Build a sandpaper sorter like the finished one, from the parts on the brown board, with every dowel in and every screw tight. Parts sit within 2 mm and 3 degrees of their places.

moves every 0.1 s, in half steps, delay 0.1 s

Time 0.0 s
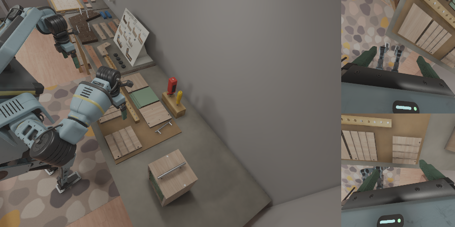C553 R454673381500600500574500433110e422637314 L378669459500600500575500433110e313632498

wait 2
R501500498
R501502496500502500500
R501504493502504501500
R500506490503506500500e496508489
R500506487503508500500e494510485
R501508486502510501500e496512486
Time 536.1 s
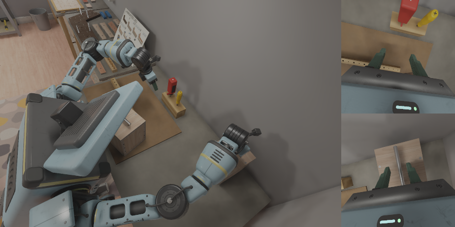C553 R597677342543587524549500413044e518650278 L495677434528594517552500415066e414645460

R517530508
R520538511
R520534511
R512522504
hold
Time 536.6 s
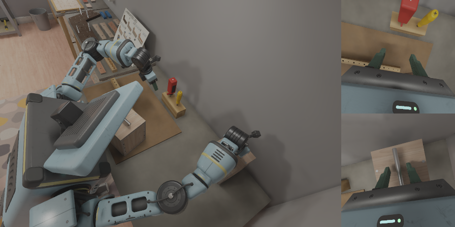C553 R600684343543587524549500413044e519654283 L495677434528594517552500415066e414645460

R500500500
R500500500502500501460
R500500500502500501460
R500500500500500500460
R500500500500500500472
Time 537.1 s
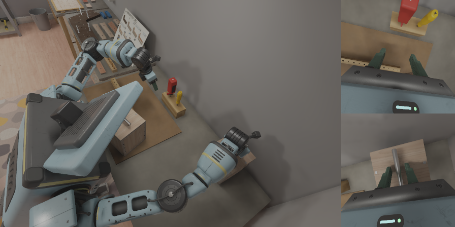C553 R601685344543587525549501413028e519655283 L495677434528594517552500415066e414645460

hold
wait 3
R499492502
R499484502
R499476502
R496470499 L497498500498500499500
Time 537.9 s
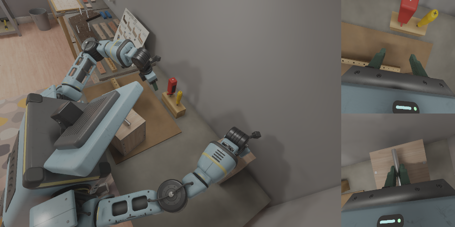C553 R601685344543587524549501413012e519655284 L495677434528594517552500415066e414645460

R473472491
R450474480e504484416
R436482471501498498500e505484409 L498500499
R430486472e498488413
R428492475e496494425
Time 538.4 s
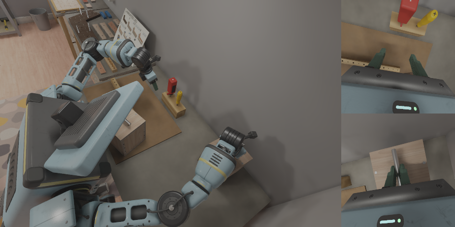C553 R593681340543587525549501413012e519652271 L495677434528594517552500415066e413645461

R429488473e491492431
R430488472e489492437
R430488472e488494442
R429488473501498498500e487496446
R429490473e485494449
